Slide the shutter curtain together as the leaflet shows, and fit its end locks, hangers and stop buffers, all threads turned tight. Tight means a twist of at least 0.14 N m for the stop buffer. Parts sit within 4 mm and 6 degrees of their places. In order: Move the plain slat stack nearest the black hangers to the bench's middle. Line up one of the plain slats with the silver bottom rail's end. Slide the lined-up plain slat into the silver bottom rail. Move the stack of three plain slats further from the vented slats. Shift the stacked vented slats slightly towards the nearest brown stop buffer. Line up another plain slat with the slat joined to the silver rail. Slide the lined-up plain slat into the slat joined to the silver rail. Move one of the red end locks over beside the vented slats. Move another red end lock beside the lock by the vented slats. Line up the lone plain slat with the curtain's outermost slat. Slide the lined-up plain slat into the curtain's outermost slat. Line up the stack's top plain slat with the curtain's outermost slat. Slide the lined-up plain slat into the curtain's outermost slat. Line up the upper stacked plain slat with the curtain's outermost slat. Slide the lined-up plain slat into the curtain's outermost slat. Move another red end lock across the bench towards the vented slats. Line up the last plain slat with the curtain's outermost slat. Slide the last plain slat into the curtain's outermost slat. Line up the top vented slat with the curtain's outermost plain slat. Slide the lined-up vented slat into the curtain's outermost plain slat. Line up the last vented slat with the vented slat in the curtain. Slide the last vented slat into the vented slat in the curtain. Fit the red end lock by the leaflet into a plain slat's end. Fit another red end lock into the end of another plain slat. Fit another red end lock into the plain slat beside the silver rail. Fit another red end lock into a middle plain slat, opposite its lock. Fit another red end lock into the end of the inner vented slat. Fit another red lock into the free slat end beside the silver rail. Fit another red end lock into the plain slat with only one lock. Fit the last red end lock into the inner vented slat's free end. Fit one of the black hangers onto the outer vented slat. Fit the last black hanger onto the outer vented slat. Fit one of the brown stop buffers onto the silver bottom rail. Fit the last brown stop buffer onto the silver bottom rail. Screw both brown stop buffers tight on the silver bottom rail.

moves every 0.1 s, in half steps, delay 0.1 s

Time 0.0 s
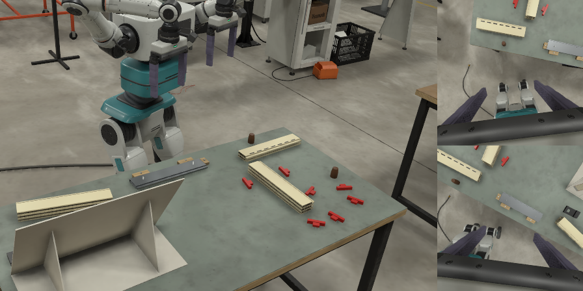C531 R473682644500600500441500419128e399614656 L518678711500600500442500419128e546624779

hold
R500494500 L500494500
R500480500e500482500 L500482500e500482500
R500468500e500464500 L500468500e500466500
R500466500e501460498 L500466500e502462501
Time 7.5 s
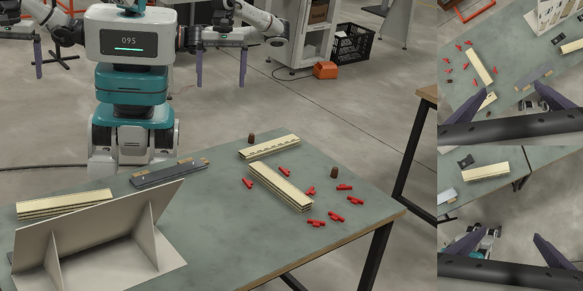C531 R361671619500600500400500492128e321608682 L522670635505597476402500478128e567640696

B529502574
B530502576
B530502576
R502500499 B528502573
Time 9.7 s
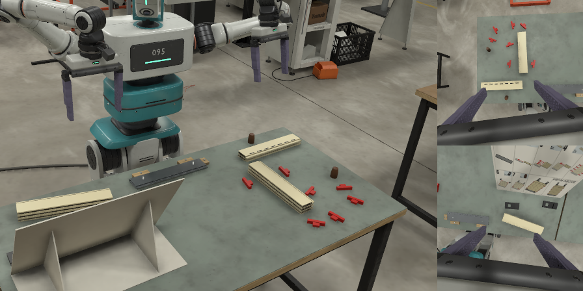C531 R427671571500600500416500446128e362609608 L562671661516597482425500434128e573640736

R474502493498512498500
R468502492498514496500e471512513
R462504492498516496500e467514516
R458508492498518496500e463520516
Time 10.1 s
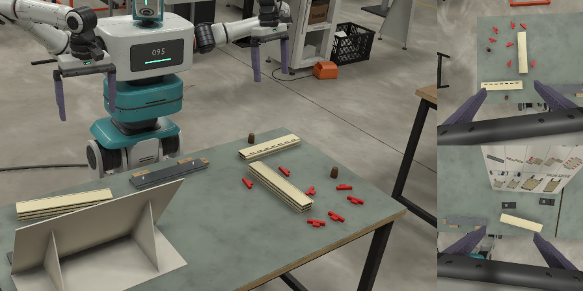C531 R421671569503600499411502454128e355612611 L562671661516597482425500434128e573640736

R456512492498520494500e459526516
R454514494500522492500e457532516
R454520496502524492500e457538516
R460526500502524492500
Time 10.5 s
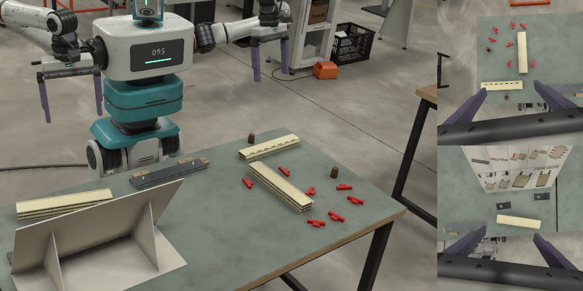C531 R412674567508600497405507469128e345619614 L561671661516597482425500434128e573640736

R466532502502522492500
R474538505505522490500
R484542507507520488500
R495546510507516488500
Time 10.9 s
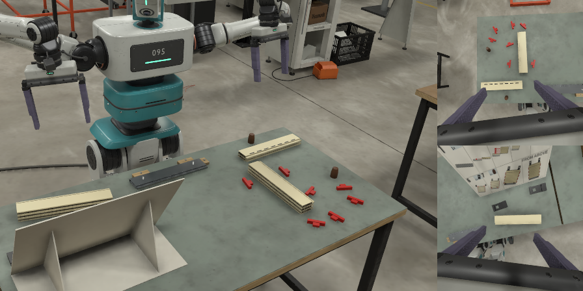C531 R405680568514599498402514484128e338629616 L562671661516597482425500434128e573640736

R507548510507514490500e480566491
R521546513507510490500e489568483
R535546516507508490500e497572476
R549542519507504490500e506572468
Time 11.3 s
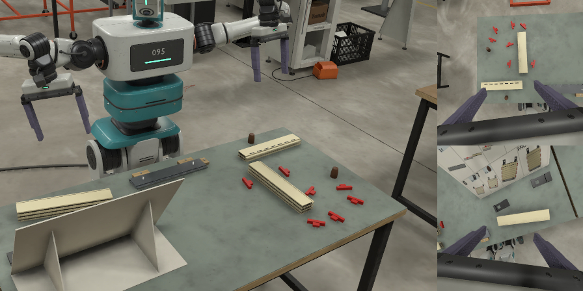C531 R408692571524597501403524496128e334648613 L561671661516597482425500434128e573640736

R559536521504500492500e516568459
R567530523502496494500e526564457
R575524526500492494500e535552452 Le500500502
R579518528498490496500e543540448
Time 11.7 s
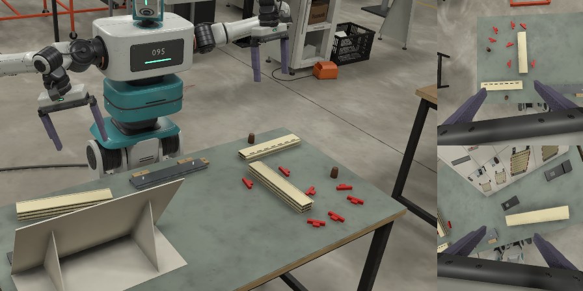C531 R419699575529596504404529497128e337659606 L561670661516597482425500434128e573640736

R585510530492488498500e555530443
R583504530490488499500e559514445
R574498532488488501500e559504449
R566494531486486501500e558492455
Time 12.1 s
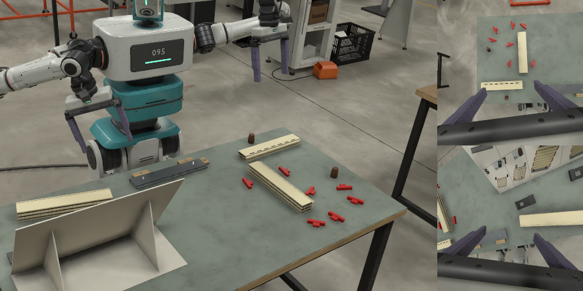C531 R439701582530596501405529487128e352666591 L562670661516597482425500434128e573640736

R561494529482486503500e556482459
R555492527480488505500e560472461
R549490527480488505500e560466467 Le500500502
R541490524478488505500e553458475
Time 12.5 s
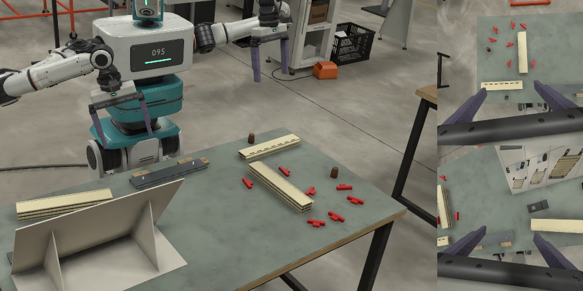C531 R451700588526596491406523473128e366660582 L562670661516597482425500434128e573640736

R533490520478490505500e551456481
R527490513478492505500e545458484
R521490511478492505500e541454490
R518490507480494505500e538456494
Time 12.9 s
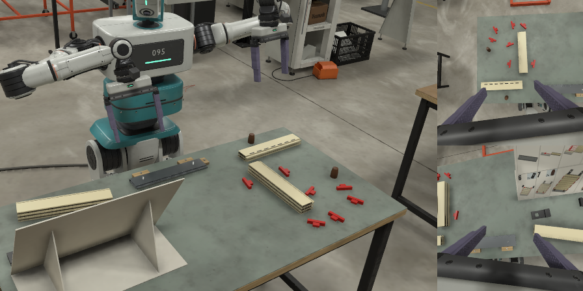C531 R458698592523594476408513464128e377650579 L562670661516597482425500434128e573640736

R514490505480494503500e534462498
R510492503482496503500e528460501
R506494502484496503500e524464503
R504494500488498503500
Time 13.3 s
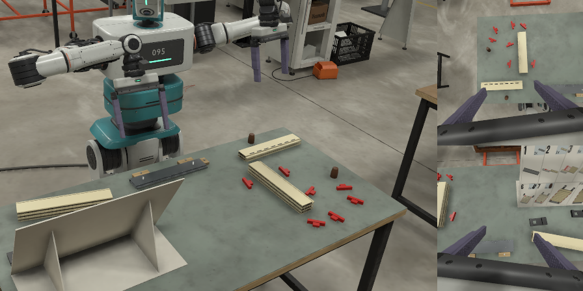C531 R461696593522590463409505459128e383641579 L561671661516597482425500434128e573640736

R504494498490498501500e514480503
R502496498492498502500
R500498500
R500500500498500500500
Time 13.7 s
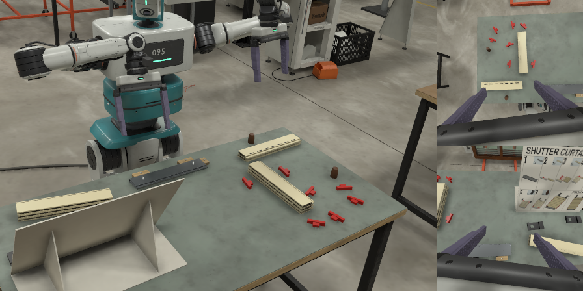C531 R462695593521588457410500457128e386638579 L561670661516597482425500434128e573640736

R500500500
hold
hold
B500500497
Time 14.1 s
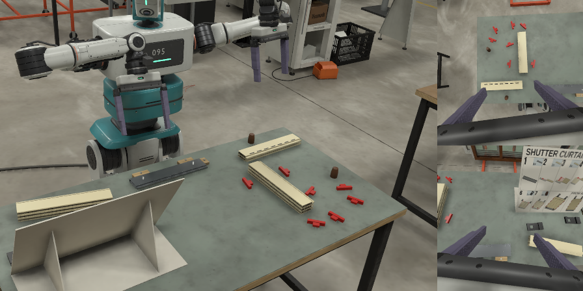C531 R462695593521587456410500457128e386638579 L561671661516597482425500434128e573640736

B501500486
B502500469
L498500496 B503500454
R498500498 B503500449
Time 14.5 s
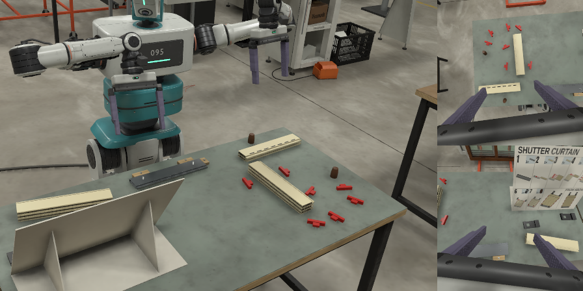C531 R453695591517587454406500465128e377638584 L559671650514597480419500441128e576640724

B503500455
B502500470
L502500502
R502500502 L502500504
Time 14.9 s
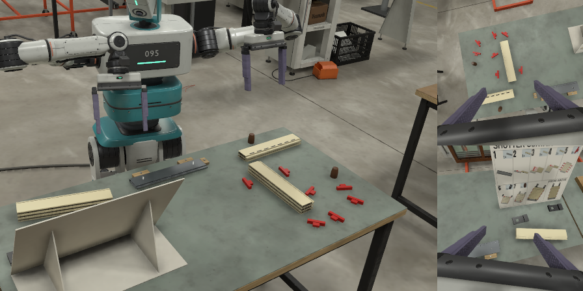C531 R443695590513587453403500474128e367638589 L554671638512597479414500449128e579640711

hold
hold
hold
hold
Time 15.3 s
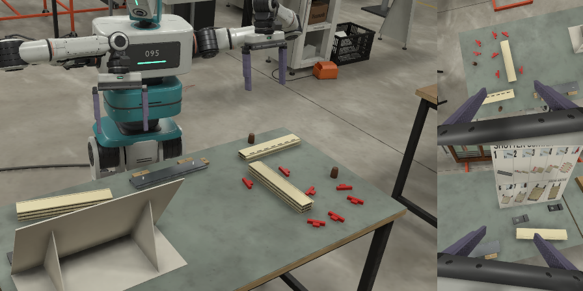C531 R444695590513587453403500474128e367638589 L554670639512597479414500448128e579640711

hold
R478528487510528501460
R452560472521558503460
R437582464528578500460
R433592462530590496460
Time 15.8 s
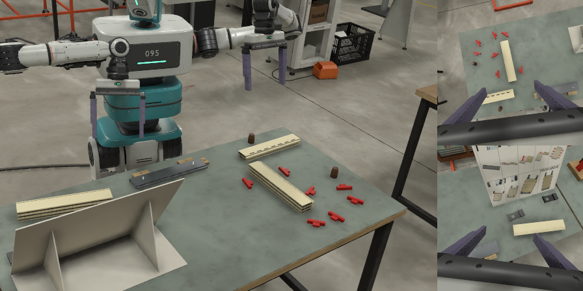C531 R439701587502591458400500495127e367641589 L554670639512597479414500448128e579640711

R433594462531594490476
R437594462528594484500e438550522
R438594459524594479500e430544533
R445590461519588475500
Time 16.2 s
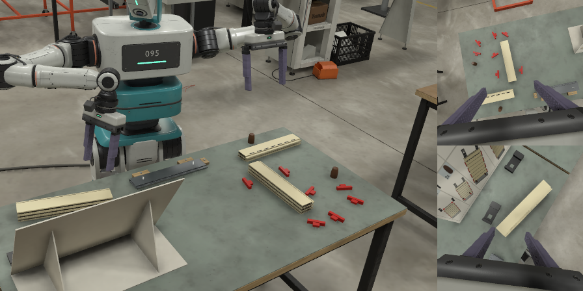C531 R423724577489599489427500568081e354656593 L554671639512597479414500448128e579640711

R460576469512566480500
R477560479506542487500
R491532489501520494500
R498510496
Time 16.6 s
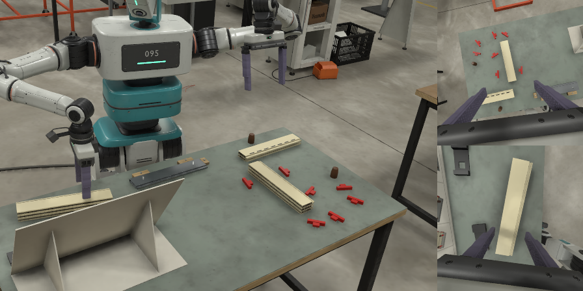C531 R415740571499600501463499593081e346662597 L554670639512597479414500448128e579640711

hold
hold
R502524500
R502548498
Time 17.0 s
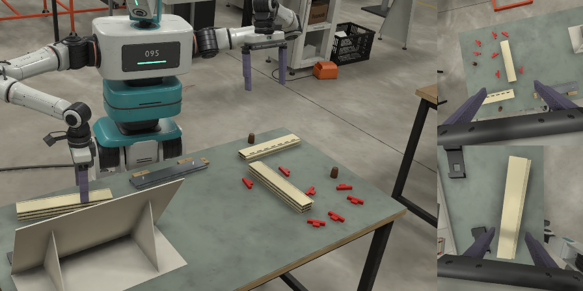C531 R415740571500600500464500593081e346662597 L554670639512597479414500448128e579640711

R500554498
R500544498
R500526500
hold
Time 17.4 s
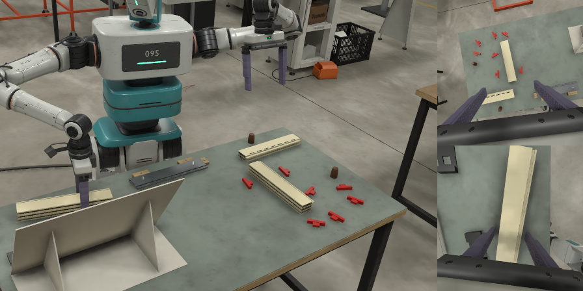C531 R415751571499600500464500593081e347665597 L554670639512597479414500448128e579640711

R500500500
hold
R500500500500500498462
hold
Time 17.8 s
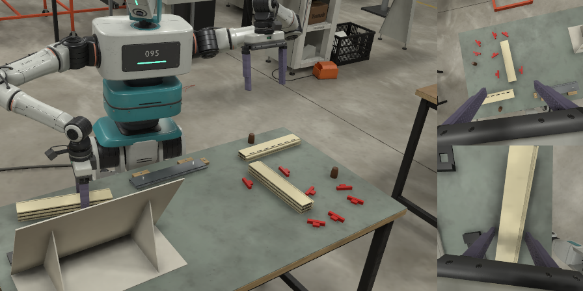C531 R415751571500600500464500593081e347666597 L554671639512597479414500448128e579640711

hold
hold
hold
hold
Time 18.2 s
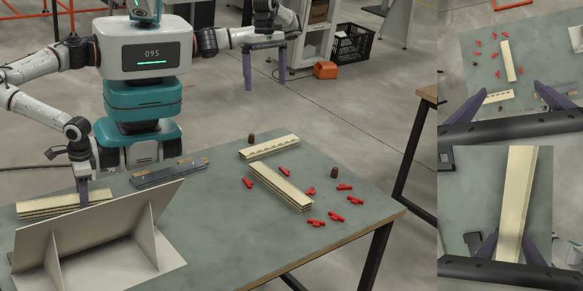C531 R415751571500600500464500593055e347666597 L554670639512597479414500448128e579640711

R502494500
R504462500
R510430499500508500500
R538426501500538502500e524474481
R573446501500570502500e558478461
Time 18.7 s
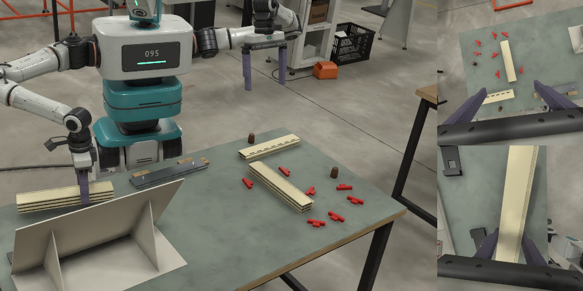C531 R419740571501600500476500597055e348662596 L554670639513597479414500448128e579640711

R595472500500588502500e581488452
R603490501498596502500e591496454
R603498503498600500500
R603498503498600498500
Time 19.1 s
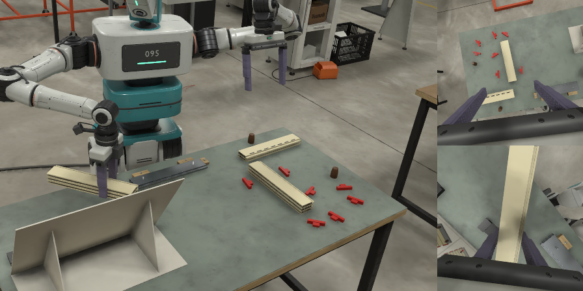C531 R441737571500600500546500589055e368661586 L554671639513597479414500448128e579640711

R603498503500600500500
R605498503500600500500
R605498503498600500500
R605498503498600500500
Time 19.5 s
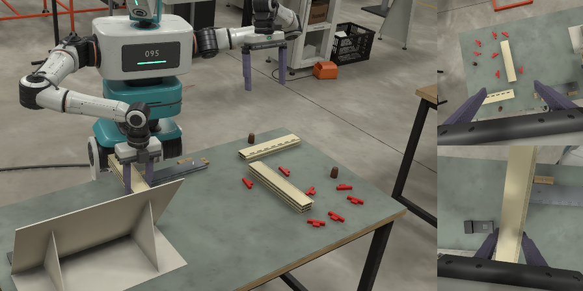C531 R464737572499600500595500532055e390662582 L554671639513597479414500448128e579640711

R603498503500600500500
R603498501500600498500e602498511
R603498501500600498500
R601500501500598500500
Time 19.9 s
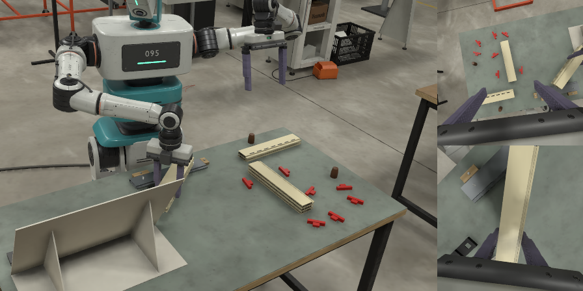C531 R486737572500600500590500457055e413663584 L554670639513597479414500448128e579640711

R591518503500586500500
R573534501498568498500
R542544499498540498500
R516546498500516498500
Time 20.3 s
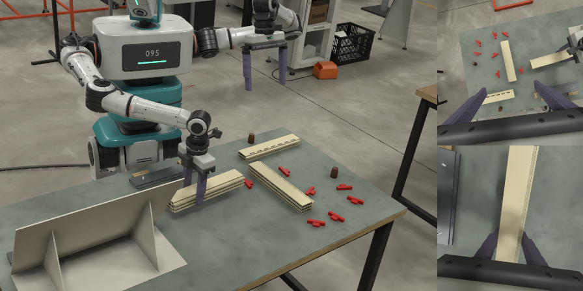C531 R502743573499600500558501419055e431667592 L554671639513597479414500448128e579640711

R502544498
R500540498
R500522500500500498500
R500506500
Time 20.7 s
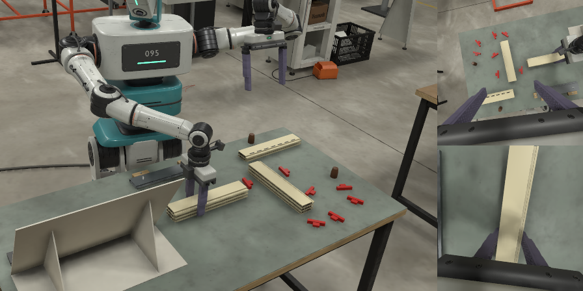C531 R503751573500600500556500417055e431671593 L554671639512597479414500448128e579640711

hold
hold
R500502498500500500513
R500500498
R500490498
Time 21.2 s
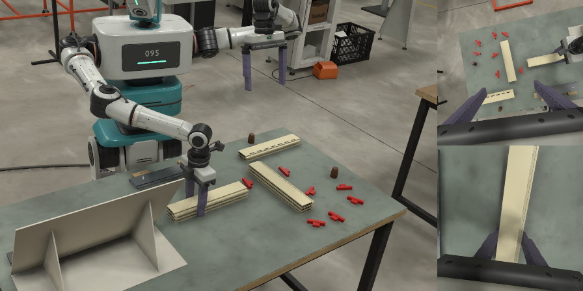C531 R503751573500600500556500417055e431671593 L554670639512597479414500448128e579640711

R500474500
R500446500
R500422500
R500418500
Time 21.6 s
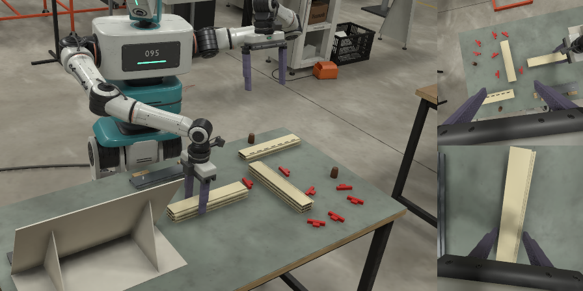C531 R503745573500600500557500417068e430668592 L554671639512597479414500448128e579640711

R500430502
R500460502
R500486500
hold
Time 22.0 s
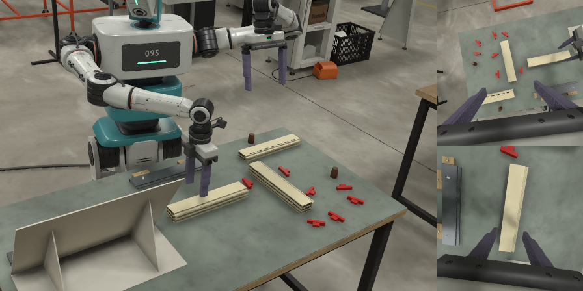C531 R503731573500600500556500417068e430661591 L554670639512597479414500448128e579640711

hold
B501500501
B505500511
B512500528
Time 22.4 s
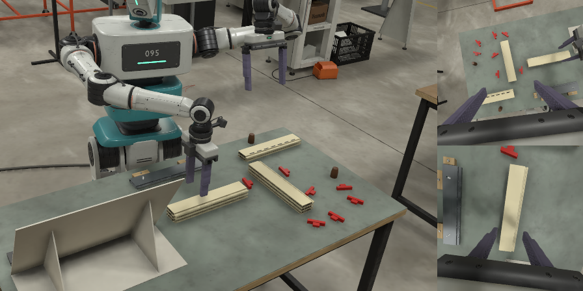C531 R504730573500600500557500418068e431660590 L555670640513597479415500447128e579640712

R502502500 B520501545
R504502500 L504502500 B525501553
B524501552
L500500502 B519501541
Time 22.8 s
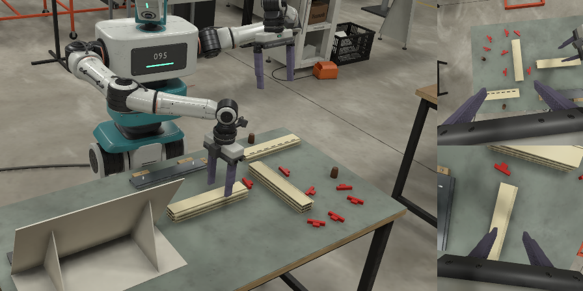C531 R526731574500600500569500427068e451661581 L567671648516597481424500435128e579640724

B511501524
L498498500
R496498500
hold
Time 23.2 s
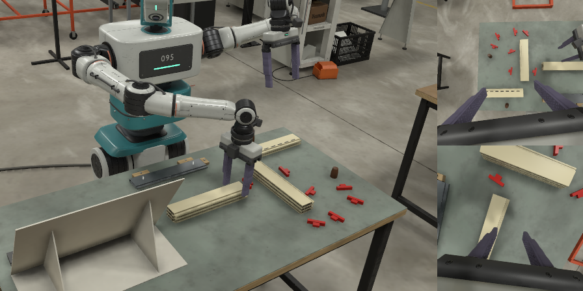C531 R532731576500600500572500430068e457660579 L570670651516597482426500432128e579640727

R500500498
hold
hold
L498500500
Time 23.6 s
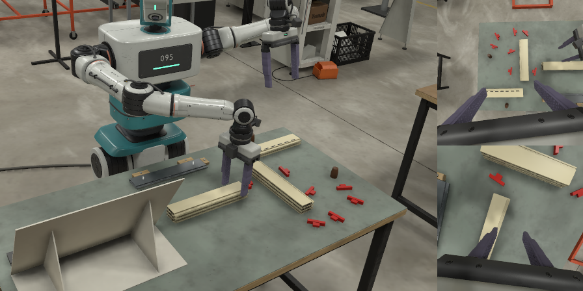C531 R532731576500600500572500430068e457661579 L570670651516597482426500432128e579640727

hold
hold
hold
R500500506500474500514
R499502512500444500500
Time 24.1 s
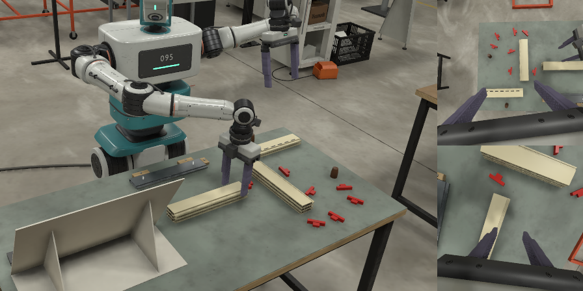C531 R532731576500600500577500436068e457661579 L569671651516597482426500432128e579640727

R499504514500424500500
R499504516500412500500
R499504518500406500500
R498504520500404500500
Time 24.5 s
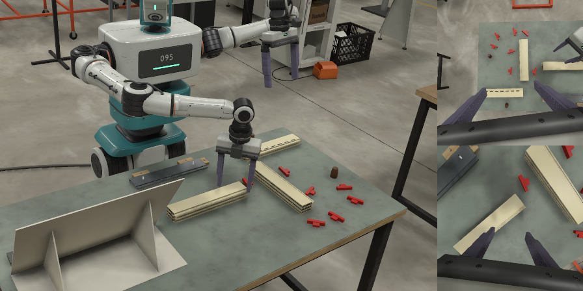C531 R532731579500600500599500485082e457661579 L569671651516597482426500432128e579640727

R499504518500404500500
R499504518500404500500
R499504518500404500500
R498504520500404500500
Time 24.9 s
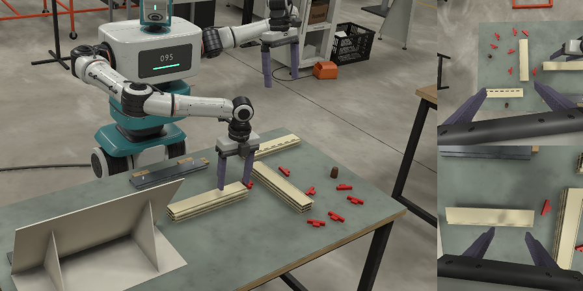C531 R531732584500600499578500563082e456661579 L569670651516597482426500432128e579640727

R498504520500404500500
R498504520502406500500
R499504518502406500500
R500502520500404500500
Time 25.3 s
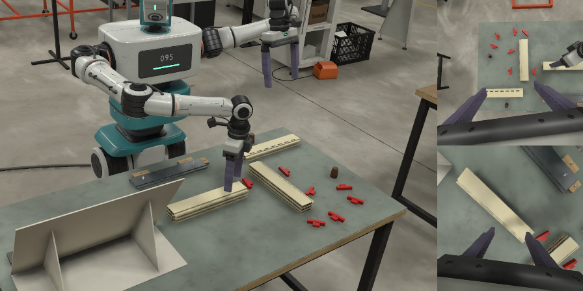C531 R531733588500600500517500599082e456662579 L569670651516597482426500432128e579640727

R500502520500408500500
R499504516500416500500
R499504514500430500500
R499502510500444500500
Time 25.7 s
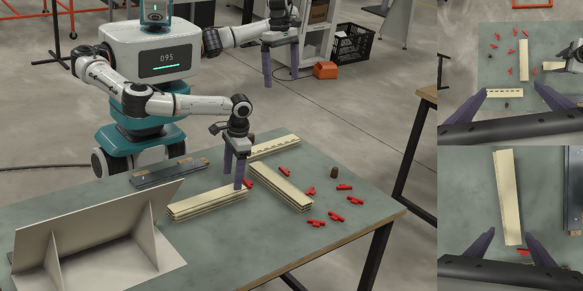C531 R531734592500600500456500590082e457662579 L569670651516597482426500432128e579640727

R500500506500468500500
hold
hold
R500526500502500500500
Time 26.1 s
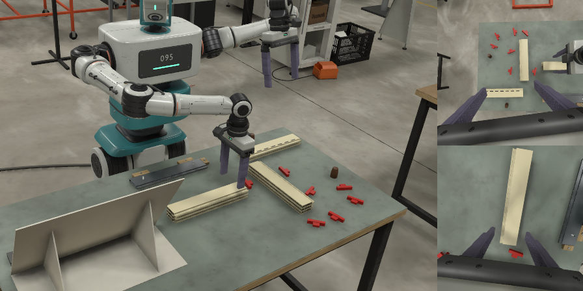C531 R531734592500600500443501582082e457662579 L569670651516597482426500432128e579640727

R500550502502498500500
R500556502
R500544500
R500524500
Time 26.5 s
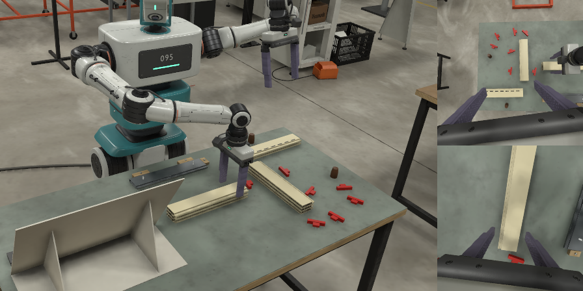C531 R531744593500600501442500582082e457668580 L569671651516597482426500432128e579640727

R500508500
hold
hold
R500500500500500500461
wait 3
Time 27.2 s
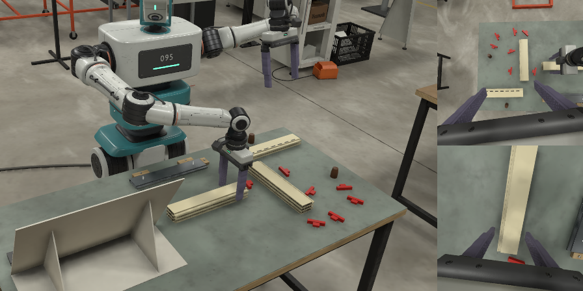C531 R531746593500600501442500582082e457668580 L569670651516597482426500432128e579640727

hold
hold
hold
hold
R496494500
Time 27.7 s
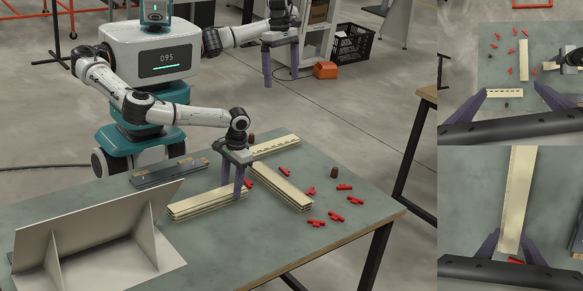C531 R531746593500600500442500582055e457668580 L569670651516597482426500432128e579640727

R482468499
R460446495
R423456488
R387480485
